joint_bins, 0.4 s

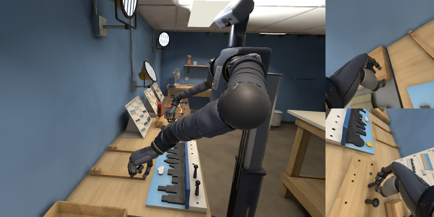R joints -17 66 -6 71 116 -58 -96, 348 -527 106, 0 0 -100, 54 84 0, 14, tips 15 31 124, 24 60 125, 6 60 125, -10 41 59, -21 40 53. L joints 66 72 -111 123 5 -57 101, 443 317 183, 11 2 -99, -98 -18 -11, 19, tips 15 -23 124, 16 -70 125, 6 -43 74, -10 -40 66, -22 -39 60. Torso joints 927. Base. Camera 310 877 614, 8 -96 -27, -100 -9 4

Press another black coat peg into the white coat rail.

103 140 145 149 136 132 136 0 128 128 128 128 128 128 128 128 128 127 129 127 128 129 127 128 128 128 128 128 128 128 51 128 128 128 128 128 128 128 128 128 128 128 128 128 128 128 128 128 128 128
